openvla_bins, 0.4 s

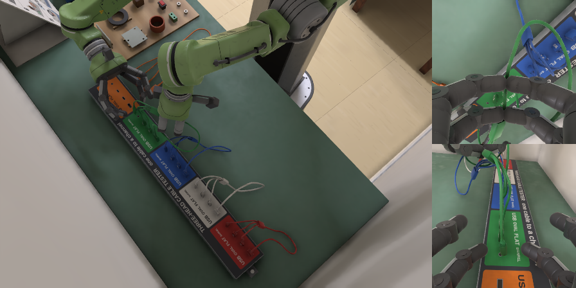R -212 -100 992, 54 84 8, -76 53 -37, 88, tips 19 -46 146, 18 57 147, -18 27 147, -18 -27 147. L -104 -61 931, -17 33 93, -15 92 -36, 0, tips 18 8 131, 18 -5 131, -18 -6 131, -18 7 131. Base. Camera 980, 6 -36 -93

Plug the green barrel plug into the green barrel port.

129 127 128 128 128 128 177 128 128 128 128 128 128 128 128 128 128 128 128 128 128 128 128 128 128 0 128 128 128 128 128 128 128 128 128 128 128 128 128 128 128
